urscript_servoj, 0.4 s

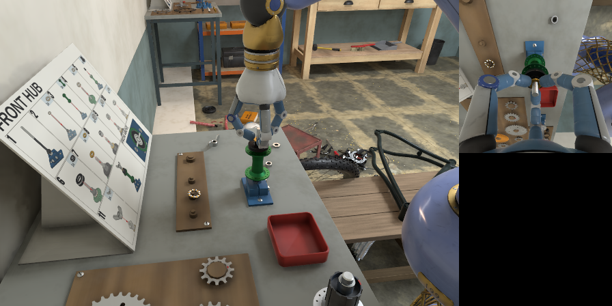R joints -79 -55 -94 110 -57 76 -132, 362 -291 128, -1 0 -100, -71 71 1, 16, tips 0 -16 133, 14 8 134, -14 9 133. Torso joints 490. Base. Camera 619 215 451, -31 -79 -53, -93 37 -1
servoj([-1.3848, -0.9594, -1.6467, 1.9115, -0.9979, 1.3259, -2.2988])
rq_move(225)
set_thumb([0.000, -0.016, 0.133])
set_index([0.014, 0.008, 0.134])
set_middle([-0.014, 0.009, 0.133])
set_torso([0.490])
set_base([0.000, 0.000, 0.0000])

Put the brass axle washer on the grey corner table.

servoj([-1.3854, -0.9598, -1.6476, 1.9116, -0.9984, 1.3254, -2.2985])
rq_move(255)
set_thumb([0.000, -0.013, 0.131])
set_index([0.009, 0.005, 0.130])
set_middle([-0.011, 0.007, 0.131])
set_base([0.000, 0.000, -0.0003])
